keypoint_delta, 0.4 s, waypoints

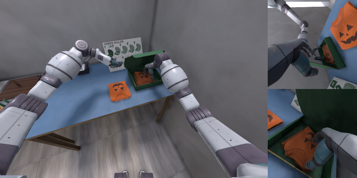R 143 586 654, 4 99 -10, -41 10 90, 96, tips 21 0 153, 30 116 155, 6 116 154. L -140 420 645, 62 49 61, -69 -2 72, 61, tips 22 -17 153, 30 -99 154, 6 -99 154. Base. Head 0 50. Camera 1457, 0 77 64, 100 0 0

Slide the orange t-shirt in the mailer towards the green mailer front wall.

R498525508506491490508506479t500501500i500500500m500500500 L500500500497500503503500497t500500500i500500500
